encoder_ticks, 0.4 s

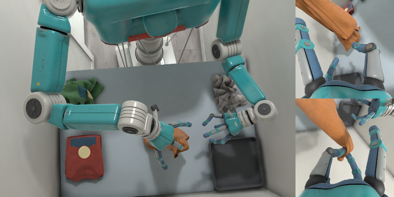R joints 68 38 -46 107 60 -72 28, 523 -32 1171, 49 51 -70, 48 52 71, 0, tips 0 -5 121, 76 0 122, 0 8 122, -75 0 122. L joints 32 -2 17 86 55 -101 21, 513 115 1008, 14 -87 -48, -99 -15 -1, 50, tips 0 32 123, 96 0 109, 0 -32 123, -96 0 109. Torso joints 553. Base. Camera 456 -111 1932, -13 3 -99, 22 98 0
2817,2483,1524,3271,2729,1228,2370,0,0,-5,121,76,0,122,0,8,122,-75,0,122,2410,2026,2247,3023,2673,898,2288,50,0,32,123,96,0,109,0,-32,123,-96,0,109,553,0,0,2048

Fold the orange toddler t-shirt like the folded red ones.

2817,2483,1524,3270,2729,1228,2369,0,0,23,94,76,0,121,0,-31,79,-75,0,122,2418,2027,2251,2999,2679,899,2288,50,0,32,123,95,0,109,0,-32,123,-96,0,109,553,0,0,2048
